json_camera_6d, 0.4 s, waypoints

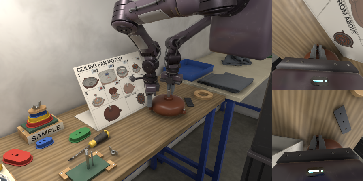R 191 19 1250, -1 91 41, 89 20 -42, 8. L 67 70 1133, -1 91 41, -5 -41 91, 8. Base. Camera 577, 1 -91 -41
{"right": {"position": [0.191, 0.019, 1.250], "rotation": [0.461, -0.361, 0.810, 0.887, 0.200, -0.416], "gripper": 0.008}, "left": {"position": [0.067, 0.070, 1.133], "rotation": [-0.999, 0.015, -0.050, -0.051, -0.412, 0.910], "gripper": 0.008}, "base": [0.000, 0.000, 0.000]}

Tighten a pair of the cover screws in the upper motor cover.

{"right": {"position": [0.192, 0.019, 1.250], "rotation": [0.627, -0.314, 0.713, 0.779, 0.265, -0.568], "gripper": 0.000}, "left": {"position": [0.067, 0.070, 1.135], "rotation": [-0.990, -0.063, 0.127, 0.142, -0.404, 0.904], "gripper": 0.022}, "base": [0.000, 0.000, 0.000]}
